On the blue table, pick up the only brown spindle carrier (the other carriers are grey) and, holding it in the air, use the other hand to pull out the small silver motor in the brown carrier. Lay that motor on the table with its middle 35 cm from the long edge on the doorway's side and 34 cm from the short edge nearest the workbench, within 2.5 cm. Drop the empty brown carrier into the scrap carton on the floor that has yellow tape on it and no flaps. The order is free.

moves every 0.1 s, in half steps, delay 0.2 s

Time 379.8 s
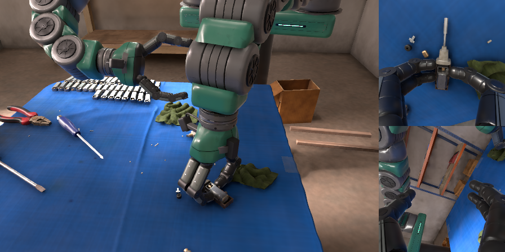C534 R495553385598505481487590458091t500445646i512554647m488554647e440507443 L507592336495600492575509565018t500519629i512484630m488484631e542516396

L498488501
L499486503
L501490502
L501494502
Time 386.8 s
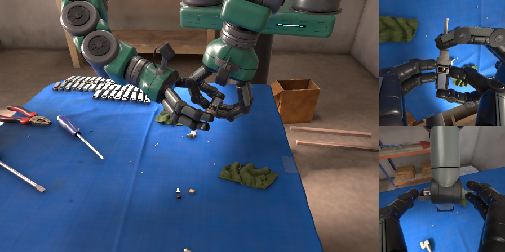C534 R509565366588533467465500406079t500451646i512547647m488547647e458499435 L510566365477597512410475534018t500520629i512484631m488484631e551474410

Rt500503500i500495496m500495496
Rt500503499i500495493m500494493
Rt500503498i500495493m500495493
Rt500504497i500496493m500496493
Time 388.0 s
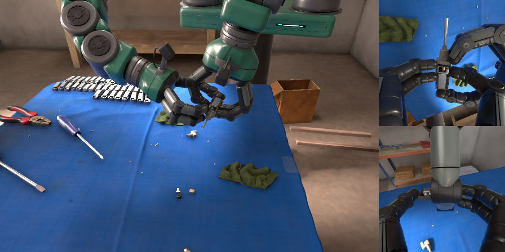C534 R509565366588533467465500406062t500450646i512529631m488529631e458499435 L510566365478597512410475534018t500520630i512485631m488485631e551474410

Rt500492500i500495500m500495500
Rt500493500i500495500m500495500
Rt500494500i500495500m500495500
Rt500495500i500495500m500499500
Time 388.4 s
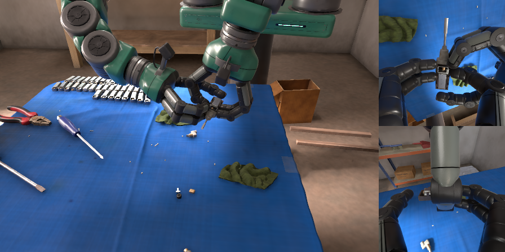C534 R509565366588533467465500406067t500439646i512523631m488523631e458499435 L510566365478597512410475534018t500520630i512485631m488485631e551474410

Rt500496500i500495500
Rt500496500i500495500
Rt500497500i500495500
Rt500497500i500495500
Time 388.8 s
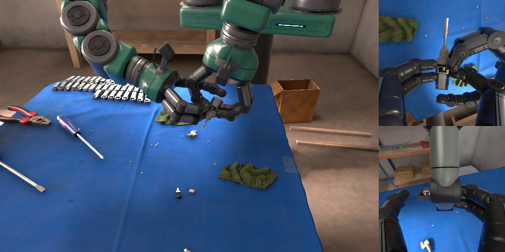C534 R509565366588533467465500406070t500433646i512518631m488523631e458499435 L510566365477597512410475534018t500520630i512485631m488485631e551474410

Rt500498500i500495500
Rt500498500i500494499
Ri500494499
Rt500499500i500494499
Rt500499500i500494499
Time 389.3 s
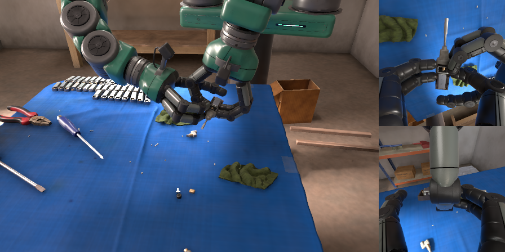C534 R509565366588533467465500406071t500430645i512513631m488523631e458499435 L510566365477597511410475534018t500520630i512485631m488485631e551474410

Rt500499500i500493499
R501500502t500499500
Rt500499500i500493498
Rt500506502i500495496m500497498
Rt500520505i500490493m500491496
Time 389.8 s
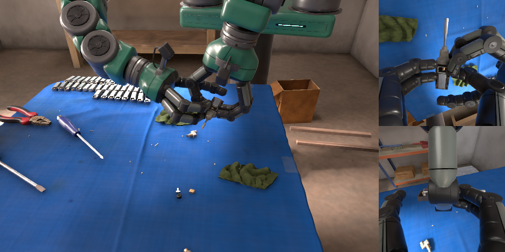C534 R509564366588533467465500406072t500428645i512511633m488523631e457499435 L510566365477597511410475534018t500520630i512485631m488484631e551474410

Rt500533505i500485490m500486493
Rt500532503i500485490m500486493
R502500503499500498500t500523500i500486491m500487494 L501498497
Rt500517499m500487495 Li500505497
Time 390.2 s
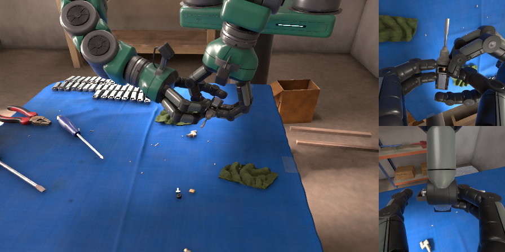C534 R509564366588533467465500406045t500450650i512507630m488518629e458499435 L510566365478597511410475535018t500520630i512485630m488484631e551474410

Ri500488493 Lm500505498
hold
hold
Rt500508500i500494497m500493498
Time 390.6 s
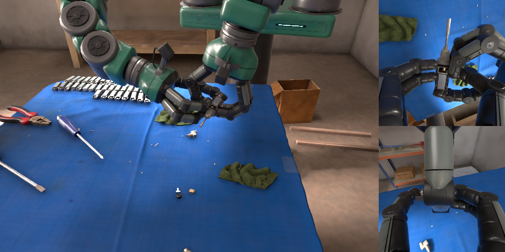C534 R509564366589533467465500406043t500452650i512505629m488519629e458500435 L510566365478597511410475535018t500520630i512485630m488484631e551474410

Rt500499500i500500499m500499500
Ri500501500m500501500
Rt500498501i500501499
Rt500498501i500500498m500502499
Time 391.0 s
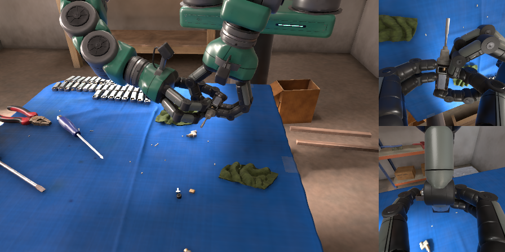C534 R509564366589533467465500406045t500451650i512507631m488519630e457499435 L510566365478597511410475535018t500520630i512485630m488485631e551474410

Rt500498501i500500498m500502499 L501498497501500502500
Rt500489499i500511499m500514504
Rt500484497i500520499m500526516
Rt500482496i500525502m500526517 L500500500t500492496i500505498m500506497
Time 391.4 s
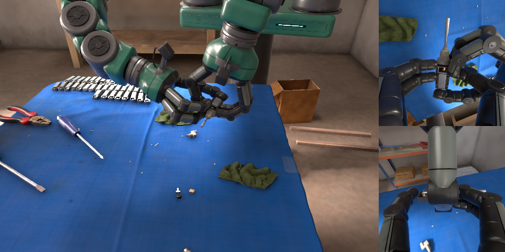C534 R509564366589532467465500406051t500448651i512511630m488522629e458499435 L510566365477597511410474535018t500520630i512485630m488485631e551474410

Rt500487496i500527508m500526512 Lt500493497i500504499m500505498
Rt500491497i500517514m500520504
Rt500495498i500516513m500507501
Ri500508508 Li500505498m500506497
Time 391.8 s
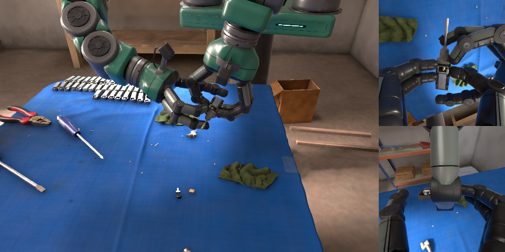C534 R509564366589532467465500406100t500429647i512538636m488554647e457499435 L510566365477597512410474535018t500520630i512485630m488484631e551474409

Ri500509504m500497500
Rt500501499i500505501m500497499
Rt500503500m500497500 Lt500493496
Rt500504500i500501500m500497500 Lt500492496
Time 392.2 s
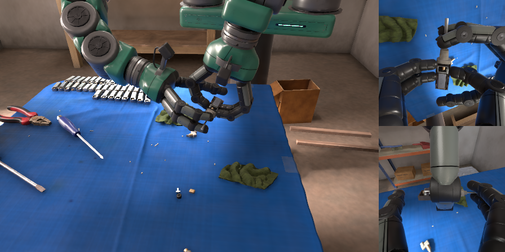C534 R509564366589532467465500406112t500426646i512552646m488558647e457499435 L510566365477597512410474535018t500520630i512485630m488484631e551474409

Rt500504500
Rt500504500m500498500
Rt500504499
Rt500504499m500498499
Rt500504500m500498500
Rt500504500
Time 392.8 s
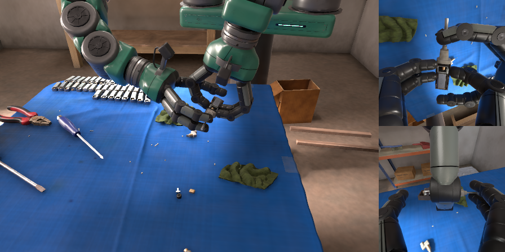C534 R509564366589532467465500406102t500435645i512554646m488554646e457499435 L510566365477597512410474535018t500520630i512485630m488484631e551474409

Rt500505500
Rt500505500
Rt500505500
Rt500504500
Rt500504500
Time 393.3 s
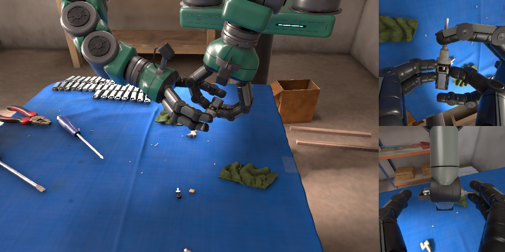C534 R509564366589532467465500406096t500440645i512554646m488553647e457499435 L510566365477597512410474535018t500520630i512485630m488484631e551474409

Rm500501500
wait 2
Rt500499500i500501500m500502500
Rt500494501i500506501m500506501
Rt500491502i500513501m500513501
Rt500487501i500513501m500515500 Li500505499m500507496
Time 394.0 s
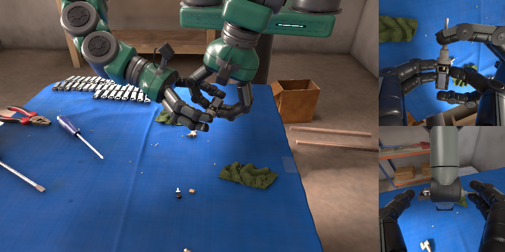C534 R509564366589532467465500406093t500444645i512555647m488554647e457499435 L510566365477597512410474535018t500520630i512485630m488484631e551474409

Rt500488500i500514499m500510500
Rm500509499
Rt500494499m500506499
Ri500501500m500505499
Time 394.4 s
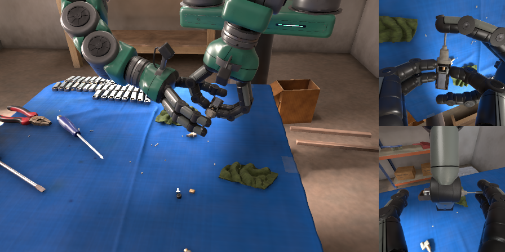C534 R509564366589532467465500406124t500429647i512571647m488569647e457499435 L510566365477597512410474535018t500520630i512485630m488484631e551474409

Rm500503499
Rt500506500i500494500m500495500
Rt500512500i500488500m500488500
Ri500488500m500488500
